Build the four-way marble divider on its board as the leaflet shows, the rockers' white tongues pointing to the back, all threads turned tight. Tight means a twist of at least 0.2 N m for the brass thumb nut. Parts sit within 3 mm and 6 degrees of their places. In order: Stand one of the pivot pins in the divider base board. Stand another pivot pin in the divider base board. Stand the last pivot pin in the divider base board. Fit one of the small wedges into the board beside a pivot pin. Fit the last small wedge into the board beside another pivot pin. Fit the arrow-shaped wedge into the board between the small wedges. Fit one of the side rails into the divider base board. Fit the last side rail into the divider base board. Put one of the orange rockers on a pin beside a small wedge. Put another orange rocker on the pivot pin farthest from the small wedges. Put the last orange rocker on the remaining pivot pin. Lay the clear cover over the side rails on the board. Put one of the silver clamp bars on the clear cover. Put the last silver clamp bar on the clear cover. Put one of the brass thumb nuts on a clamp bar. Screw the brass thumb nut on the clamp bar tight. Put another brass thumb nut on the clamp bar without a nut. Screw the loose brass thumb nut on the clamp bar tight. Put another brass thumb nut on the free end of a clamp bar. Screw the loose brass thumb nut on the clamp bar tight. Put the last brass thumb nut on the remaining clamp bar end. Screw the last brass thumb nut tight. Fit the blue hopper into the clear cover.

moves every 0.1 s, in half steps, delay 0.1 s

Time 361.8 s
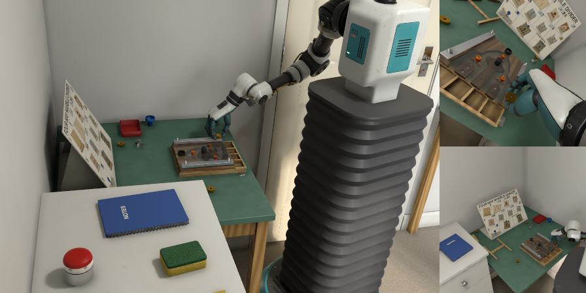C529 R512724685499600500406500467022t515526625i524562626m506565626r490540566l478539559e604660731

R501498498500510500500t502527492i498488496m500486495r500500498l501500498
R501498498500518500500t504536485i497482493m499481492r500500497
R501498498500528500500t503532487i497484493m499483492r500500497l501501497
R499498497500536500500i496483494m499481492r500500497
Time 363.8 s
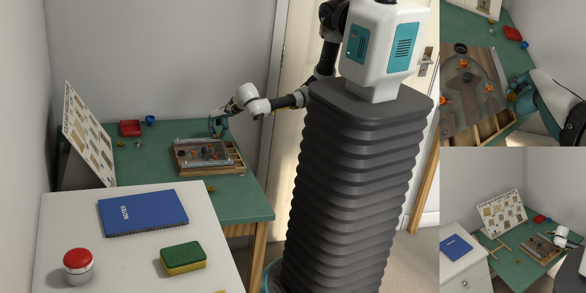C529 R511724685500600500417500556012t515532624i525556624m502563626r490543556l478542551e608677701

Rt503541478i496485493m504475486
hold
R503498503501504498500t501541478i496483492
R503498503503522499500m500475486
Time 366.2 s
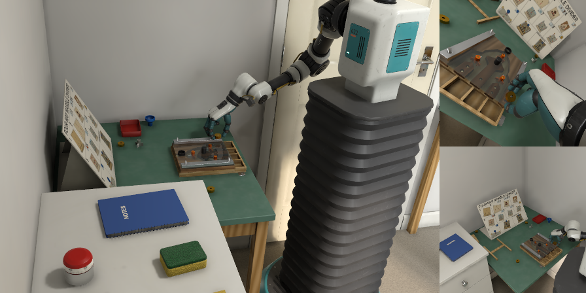C529 R512724686500600501405500468030t514524625i524569626m506569625r490541563l479538557e604660731

Rl500500501
Rr500499501l500500501
Rt500505500i500495500m500495500r500499502
R498500499
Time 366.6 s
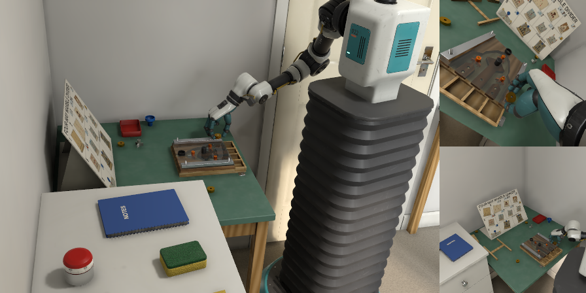C529 R512724685500600500406500467029t515525624i524569625m506569625r490541565l478539559e604660731

Rt500505500i500495500m500495500
R499500497t500502500i500495500m500499500
Rt500499500i500495500
Rt501509498i499496499m500495498r500500499
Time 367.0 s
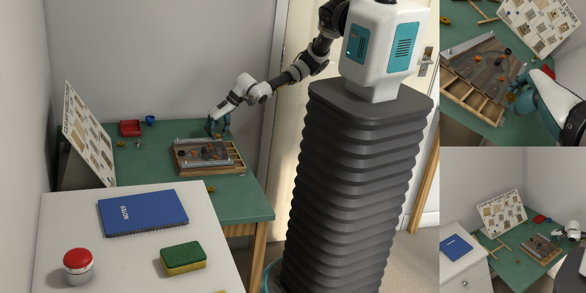C529 R512724686500600500406500467021t515528625i524563626m506565626r490540566l478539559e604660731

Rt503526491i498490496m500487495r500500497l501501498
R501500498500502500500t504534486i497486494m500483493
R501498498500508500500t503532486r500500497l501501497
R501498498500514500500i498485495r500500497
R499498497502522501500t504533486i498484494m498482492r500500497l500500498
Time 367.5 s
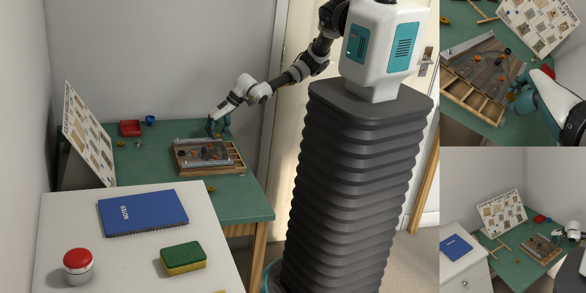C529 R512724686500600500405499469017t515531624i523561625m507564625r490540563l479540557e605660731

R498498499500532500500t505537483i497482493m498479490r500500497l500500498
R498498499501542498500t506539480i496482492m499479489r500500497l500500498
R498498499501546498500t507542478i495480491m500478489l500501498
R498498499502548501500r500501497l500501498
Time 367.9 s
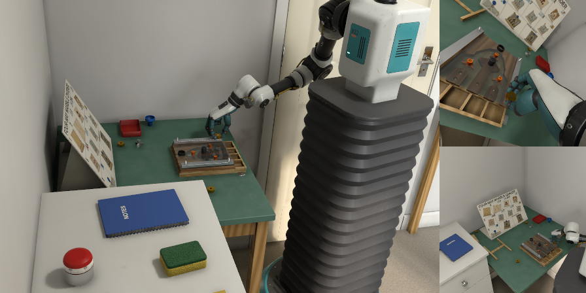C529 R512724686500600500401500489016t514531624i525561625m507564625r490540560l479540554e607665725

R498498499502548501500t509542477m496477488l500501498
R499498502503538499500m493476488l500501498
R501498504503520499500t510543477r499501499
Rt509542477i497479491m502481490
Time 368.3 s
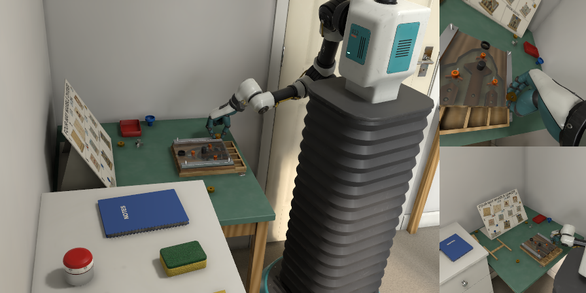C529 R512724685500600500402500520015t513531624i523561625m503562625r490541557l478541552e609671714

Rm496479489r500501499
R501498498500500500500
Ri495478490m503483492r500501499
hold
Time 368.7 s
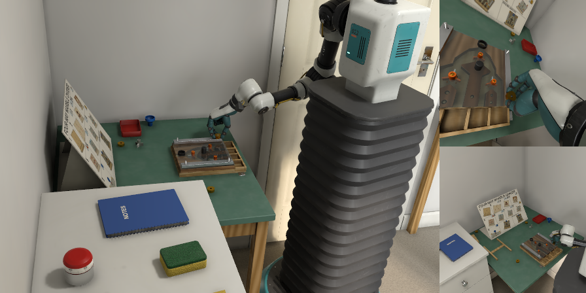C529 R512724686500600500402500522013t516532624i525562625m500558623r490542556l478542551e609672713

R497498501502504501500
R496498499502522501500t505541477i497475489
R497498497500542500500
R497498497500554500500
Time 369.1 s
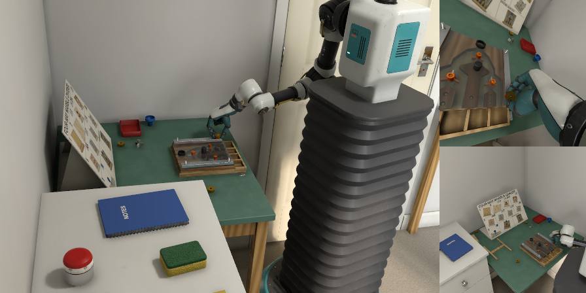C529 R512724686500600500404500527015t518532624i523563625m504559624r490543556l478542551e610673712

R497498497501552498500
R497498497501534498500t503541477
R498498499500516500500
R498498499
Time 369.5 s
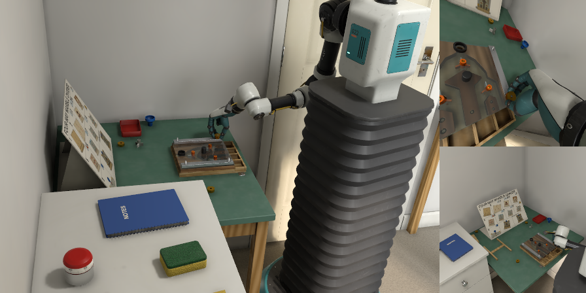C529 R512724686500600500417500555015t515532624i522563625m503561625r490543556l478542551e608677701

hold
hold
R498498499503522499500
R496498499501542498500
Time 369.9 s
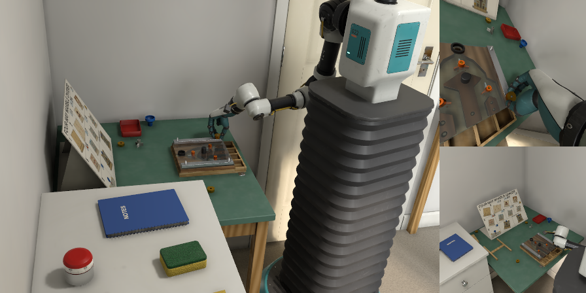C529 R512724686500600500418500557015t514531624i522563625m504561625r490543556l478542551e608677701

R496498499501556498500
R497498497500552500500
R497498497500534500500
R499498497500516500500
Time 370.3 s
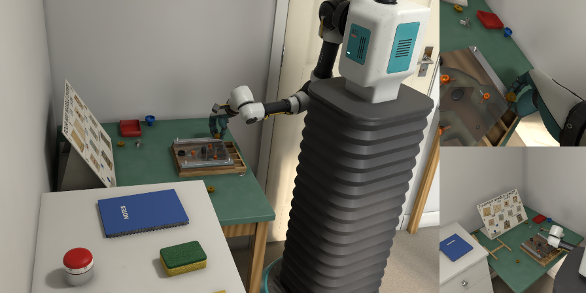C529 R511724686500600500442500582016t508531623i521562625m505561625r490543556l478542551e603679692

Rt514542478i499478490
hold
hold
R501498498500522500500
R500498500500540500500
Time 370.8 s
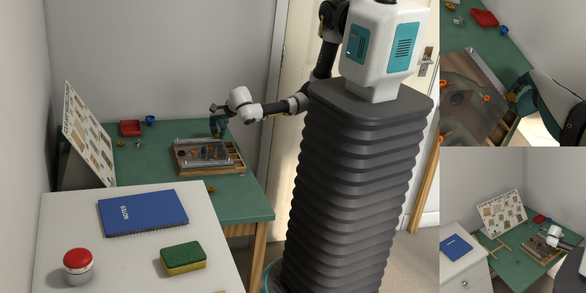C529 R511724686500600500445500584016t508531623i519562625m505561625r490543556l478542551e601680690

R501498498500534500500t516543478i501477490
hold
hold
hold
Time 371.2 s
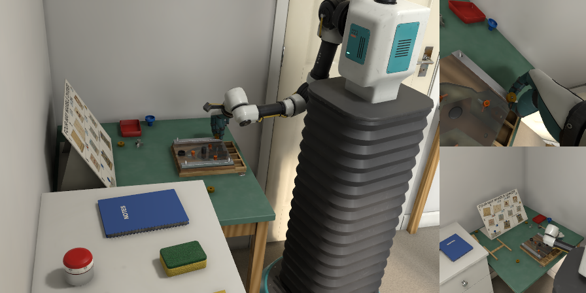C529 R511724686500600501462499592016t506531623i518562625m505562625r490543556l478542551e598680687

R503496499501492498500t510524492i502487496m500490496
R504494499501478498500t499500500i500499500m500499500
R504494499500452500500t499498500i499502500m500502500
R504496499498430499500t498496500i498504500m500504500
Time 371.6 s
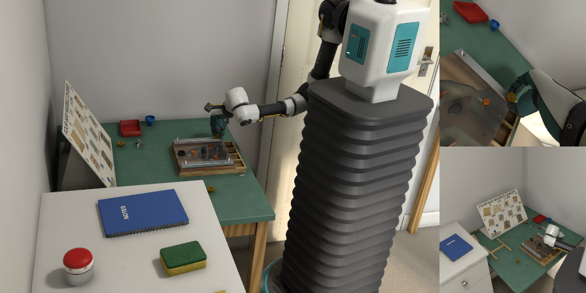C529 R511724686500600501455500589018t508530624i520562625m505562625r490543556l478542551e599680688

R503496499500416500500t501493500i500507500m500507500r500499502l500499501
R501496496499416502500t505495500i501508500m501506500r500498506l501497503
R499496496499444502500t507498500i504505500m501503500r500499505l500499504
Ri503499500r500499503l500499503
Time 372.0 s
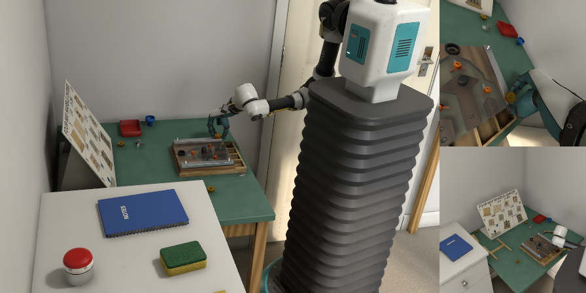C529 R512724686500600501417500556031t508523624i519570625m505568625r490541558l478540552e607677701

R497498495500494500500t503501501i503497500m501500500r500500502l500501504
R499498496500498500500t502501501r500500502
Ri501499500r500500502
Rt501505500i501496500m500495500r500500504l501499503
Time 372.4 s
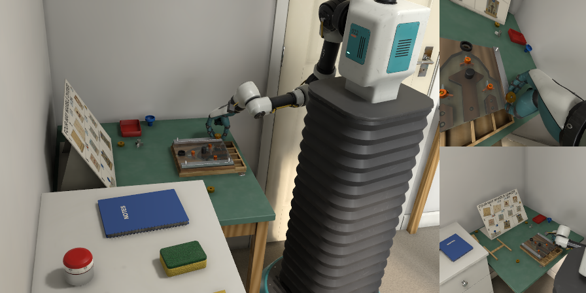C529 R511724685500600501411500546030t514524624i523569625m506569625r490541562l478540557e608676704

R501500498t501506500
Ri500496500m500495500
Rt500505500i500495500m500498500r500500501
Rt500499500m500501500
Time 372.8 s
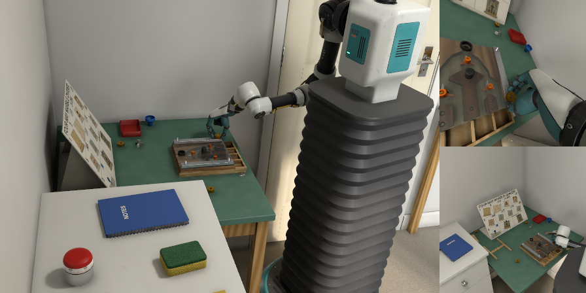C529 R511724686500600500411500546022t515528625i524565625m506565625r490541566l479539560e608676704

Ri500495500
R499498497500502500500t501511497i499496499m500495498r500500499l500500499
Rt503527491i498489496m499487495r500500497l500500497
R501498498500508500500t503530489i498487495m499486495
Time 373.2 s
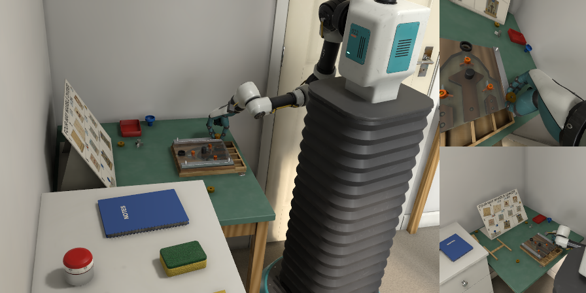C529 R511724685500600500412500547019t515529624i524562626m506564625r490540566l479539559e608676704

R501498498500514500500t503531488i498487495m499486494r500500497l501500497
R501498498500522500500t503532486i497486494m500484493r500500497l501501497
R500498500500532500500t505536483i497484493m500482491r500500497
R502498501500540500500t506539480i497482492m499480490r500500497l500500498
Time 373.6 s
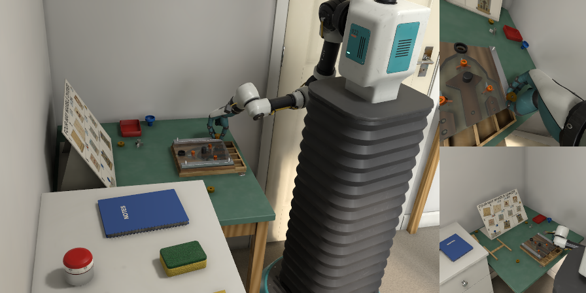C529 R511724685500600500417500556016t514531624i523560625m507564625r490540561l479540555e608677701

R501498503503546499500t508543477i497481492m498478489r500500497l500500498
R501496503503548499500m498477488l500500498
R503496503501550498500t511542477m498476488r500501498l500501498
R503496503500540500500t513542477i496484493r500501498l500501498
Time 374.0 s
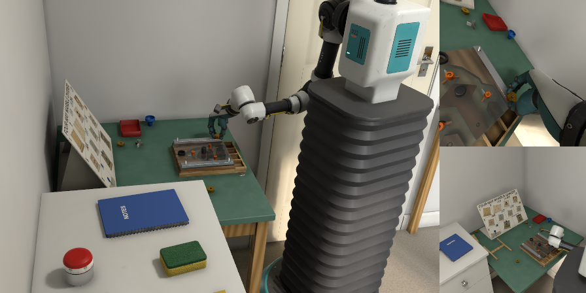C529 R511724685500600500438500579015t509532624i525558624m511566625r490540558l479540553e604679693

hold
Rt517542477m493474487r499501499l500501499
Rt519542477
hold
